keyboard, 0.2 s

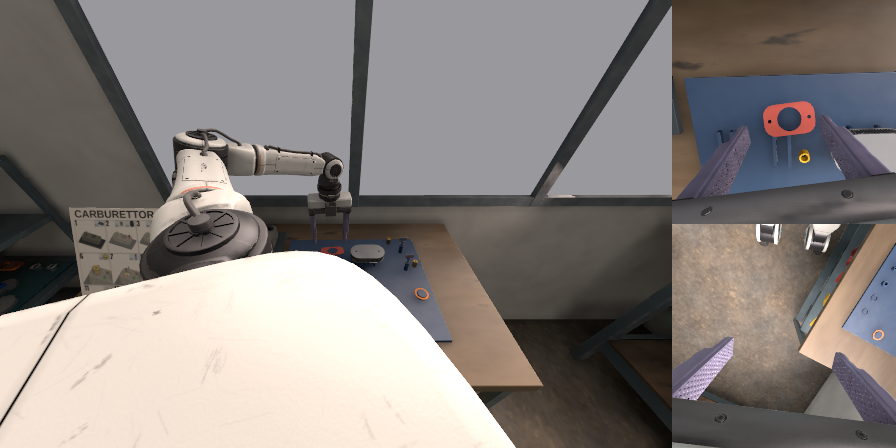R 347 163 46, 0 100 0, -34 0 94, 128. L -21 511 577, -1 100 0, 99 1 13, 90. Base. Head 70 38. Camera 586, 0 61 79, 100 0 0

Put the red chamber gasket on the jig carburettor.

L> d7 f16 e1
